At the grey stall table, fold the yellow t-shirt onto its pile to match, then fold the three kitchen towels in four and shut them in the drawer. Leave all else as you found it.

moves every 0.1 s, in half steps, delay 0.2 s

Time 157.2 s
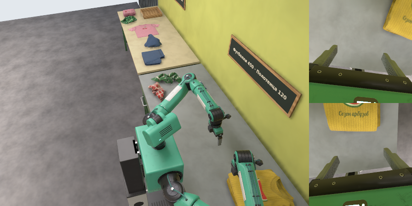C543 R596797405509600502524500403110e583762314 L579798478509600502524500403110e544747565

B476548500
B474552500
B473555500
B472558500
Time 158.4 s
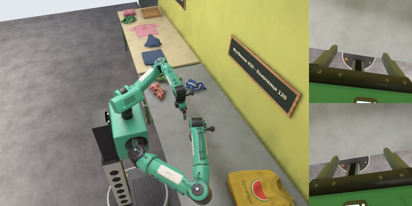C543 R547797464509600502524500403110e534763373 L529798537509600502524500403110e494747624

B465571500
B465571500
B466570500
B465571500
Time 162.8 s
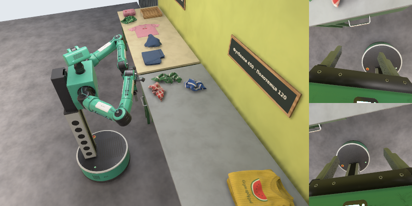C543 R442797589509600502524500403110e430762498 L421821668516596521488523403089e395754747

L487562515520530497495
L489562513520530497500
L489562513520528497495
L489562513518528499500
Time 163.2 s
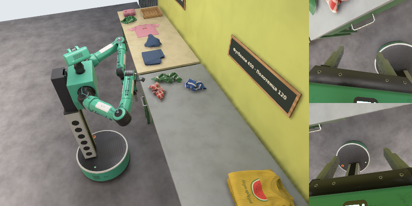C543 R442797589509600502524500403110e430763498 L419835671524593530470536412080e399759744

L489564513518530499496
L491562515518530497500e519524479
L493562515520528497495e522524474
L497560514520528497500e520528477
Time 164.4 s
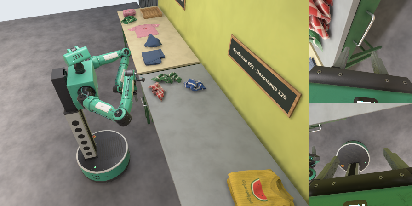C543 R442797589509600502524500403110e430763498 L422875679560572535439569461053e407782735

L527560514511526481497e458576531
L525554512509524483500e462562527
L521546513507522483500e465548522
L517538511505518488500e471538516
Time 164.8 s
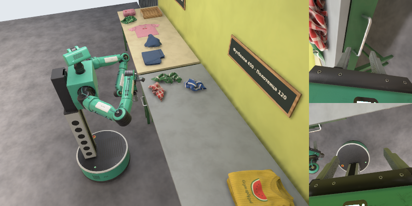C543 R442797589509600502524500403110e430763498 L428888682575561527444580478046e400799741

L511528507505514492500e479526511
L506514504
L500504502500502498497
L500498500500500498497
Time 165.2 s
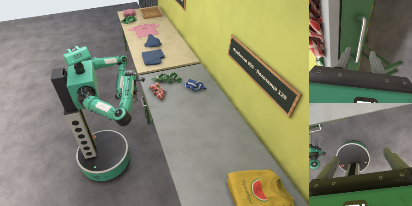C543 R442797589509600502524500403110e430763498 L432895683582553520448585488046e394808745

hold
L498498500500500500500
hold
hold
hold
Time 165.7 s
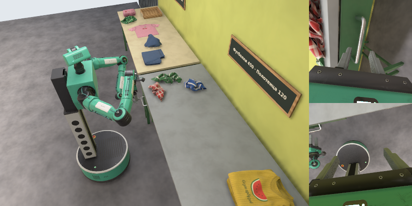C543 R442797589509600502524500403110e430763498 L432895683582553520448585488043e394808745

hold
hold
L500498502
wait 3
L516508503e490512505
L533518508500500500497e479522511
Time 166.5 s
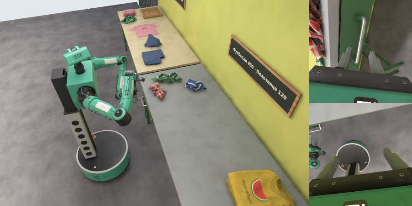C543 R442797589509600502524500403110e430763498 L432895684582553520448585488043e394808745

L539524509e475528512
L539524509e475530510
L539522509e474532508
L537520510e478528505
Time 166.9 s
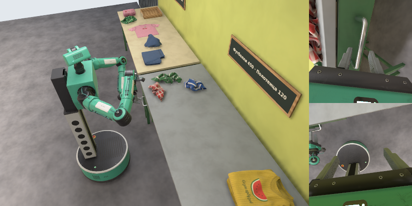C543 R442797589509600502524500403110e430763498 L438899685582553520448585488040e390812747

L520512505498500498500e486518503
L506504502
hold
L498498500500500500460
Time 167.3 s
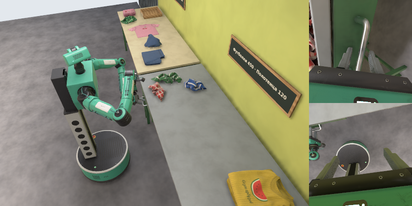C543 R442797589509600502524500403110e430763498 L445903686582553520449585487040e386817748

hold
hold
L498500500
hold
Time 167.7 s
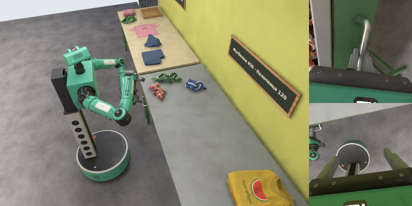C543 R442797589509600502524500403110e430763498 L445903686583553520449585487012e386817748

hold
L492500499
L484500497
L472500494
L461500491
L455500491
L453500489
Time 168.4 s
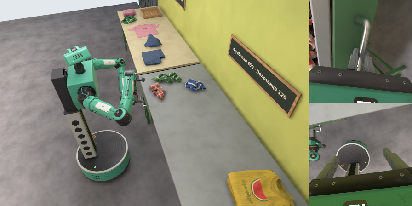C543 R443797589509600502524500403110e430763498 L443903686583553520449585487012e385818748

L453500489
L451500489
L451500489
L451500489
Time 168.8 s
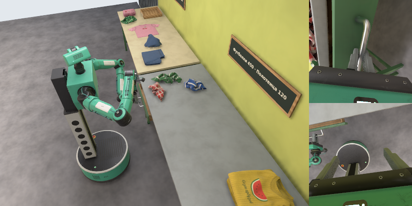C543 R442797589509600502524500403110e430763498 L434903683583553520449585487012e383821749

L453500491
L451500491
L451500491
L451500491
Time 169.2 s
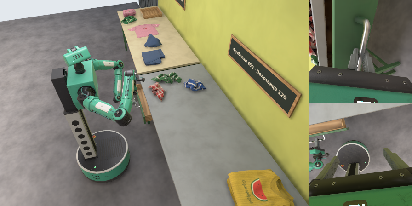C543 R442797589509600502524500403110e430763498 L425903681583553520449585487012e380825749

L451500491
L451500491
L451500491
L451500491
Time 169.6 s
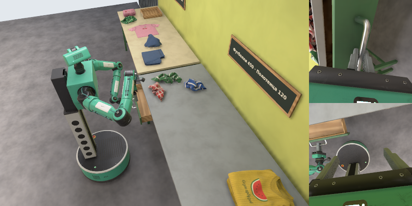C543 R442797589509600502524500403110e430763498 L416903679583552520449585487012e376829749

L451502491
L451502493
L453502493
L458502495
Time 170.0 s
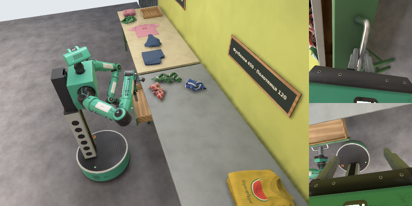C543 R442797589509600502524500403110e430763498 L406903676583552520449585487012e373833748

L464502496
L472500498500498502500
L480500499
hold
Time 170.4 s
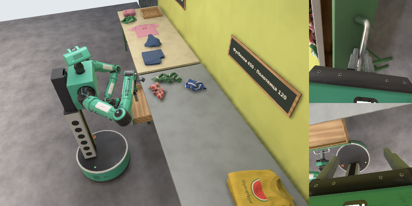C543 R442797589509600502524500403110e430763498 L399903675583552520449585487012e370837747

hold
hold
L492500503
L488500503
L484500501
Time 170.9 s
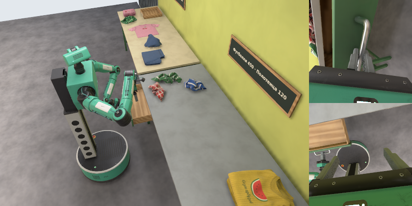C543 R442797589509600502524500403110e430763498 L396903674583553520449585487012e369838747

L484500501
L484500501
L484500501
L484500501
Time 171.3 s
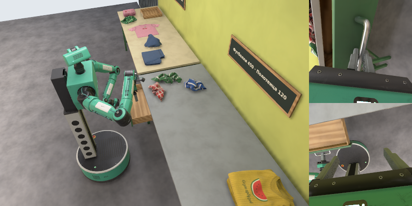C543 R442797589509600502524500403110e430763498 L395903674583553520449585487012e369839746

L484500501
L484500501
L484500501
L484500501
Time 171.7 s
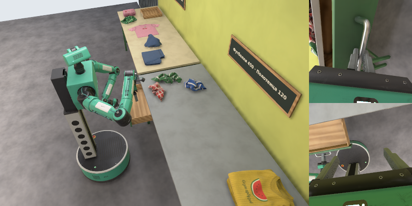C543 R442797589509600502524500403110e430763498 L392903673583553520449585487012e368840746

L484500501
L484500501
L484500501
L484500501
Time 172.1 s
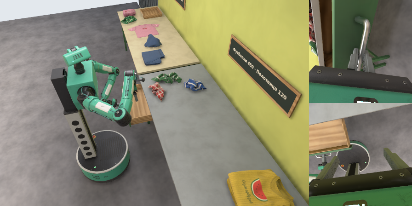C543 R442797589509600502524500403110e430763498 L390903672583553520449585487012e367841745

L484500501500498502500
L484500501
L484500501
L484500501
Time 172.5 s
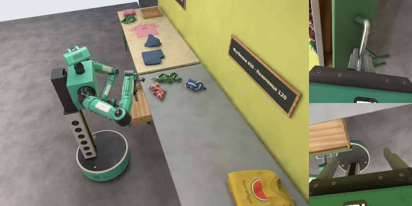C543 R442797589509600502524500403110e430763498 L387903672582553520449585487012e366842745

L484500501
L484500501
L484500501
L482500501500498500500
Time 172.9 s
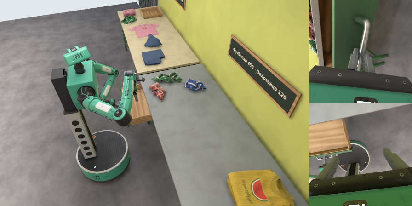C543 R442797589509600502524500403110e430763498 L385903671582553520448585487012e365843744

L482500499
L484500501
L486500501
L484500501
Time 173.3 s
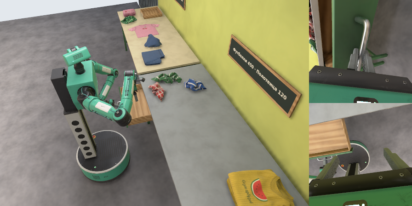C543 R442797589509600502524500403110e430763498 L382903671582553520448585487012e363845744

L484500499500496500500
L484500499
L484500501
L486500501
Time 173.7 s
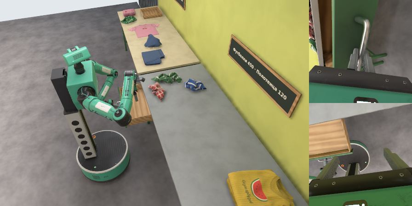C543 R443797589509600502524500403110e430763498 L380903670582553521449585487012e362846743

L486500501
L484500499
L484500499
L484500499
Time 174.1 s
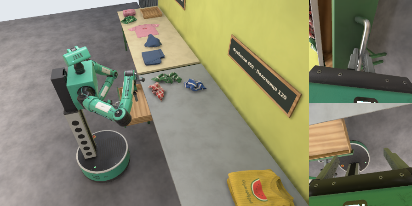C543 R442797589509600502524500403110e430763498 L378903669582553521449585487012e361847742

L486500499
L486500499
L486500499
L484500499
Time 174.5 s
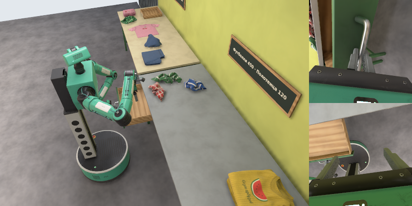C543 R442797589509600502524500403110e430763498 L375903669582553521449585487012e360849741

L484500499
L484500499
L484500499
L484500499
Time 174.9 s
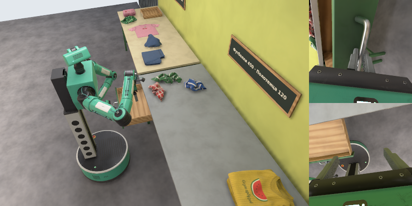C543 R442797589509600502524500403110e430763498 L373903668582553521449585487012e359850741

L486500499
L486500499
L484500499
L484500499
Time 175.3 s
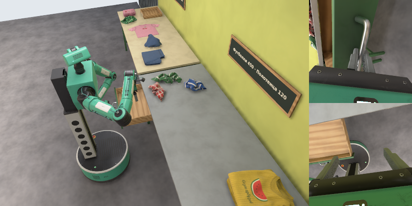C543 R442797589509600502524500403110e430763498 L370903668582553521449585487012e357851740

L484500499
L486500499
L486500499
L486500499
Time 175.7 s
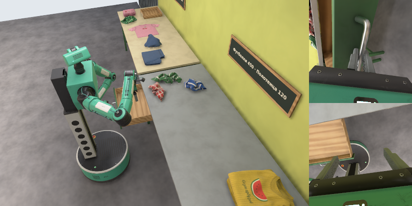C543 R442797589509600502524500403110e430763498 L368903667582553522449585487012e356852739

L484500499
L484500499
L484500499
L486500499
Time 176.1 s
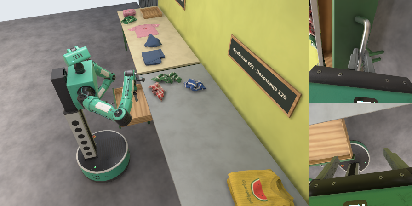C543 R442797589509600502524500403110e430763498 L366903666582553522449585487012e355853738

L486500499
L486500499
L484500499
L484500497
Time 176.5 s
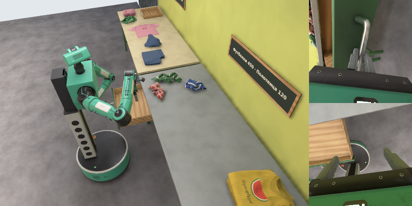C543 R442797589509600502524500403110e430763498 L363903666582553522449585487012e353855737

L482500497
L498498500500500500500
hold
hold
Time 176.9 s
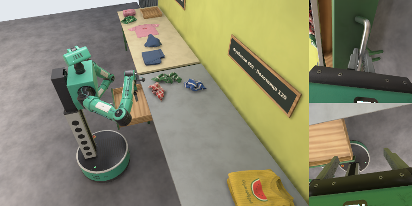C543 R443798589509600502524500403110e430763498 L362903666582553522449585487012e351855738

hold
hold
L498498500500500500527e512498497
hold
